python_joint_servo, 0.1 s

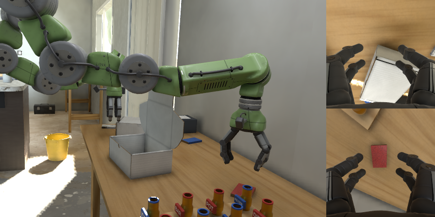R joints 19 29 44 27 136 126 -5, 610 -384 107, -1 0 -100, -51 86 0, 66, tips 18 -41 147, 18 41 146, -18 41 147, -18 -41 146. L joints 11 -26 76 64 117 152 4, 449 266 109, 0 -1 -100, 21 98 -1, 67, tips 18 41 146, 18 -42 146, -18 -41 147, -18 41 146. Torso joints 753. Base. Camera 43 -923 372, 48 86 -17, 88 -48 6
right.servo_j([0.339, 0.512, 0.767, 0.480, 2.365, 2.196, -0.079])
right.gripper.move(0.066)
right.move_thumb(0.018, -0.041, 0.147)
right.move_index(0.018, 0.041, 0.146)
right.move_middle(-0.018, 0.041, 0.147)
right.move_ring(-0.018, -0.041, 0.146)
left.servo_j([0.192, -0.447, 1.329, 1.113, 2.043, 2.651, 0.064])
left.gripper.move(0.067)
left.move_thumb(0.018, 0.041, 0.146)
left.move_index(0.018, -0.042, 0.146)
left.move_middle(-0.018, -0.041, 0.147)
left.move_ring(-0.018, 0.041, 0.146)
torso.move(0.753)
base.move(0.000, 0.000, 0.000)

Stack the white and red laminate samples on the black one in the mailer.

right.servo_j([0.338, 0.511, 0.768, 0.480, 2.364, 2.197, -0.079])
right.move_index(0.018, 0.040, 0.146)
right.move_ring(-0.018, -0.041, 0.147)
left.servo_j([0.322, -0.340, 1.299, 1.019, 2.080, 2.594, -0.067])
left.move_index(0.018, -0.041, 0.146)
left.move_middle(-0.018, -0.042, 0.146)
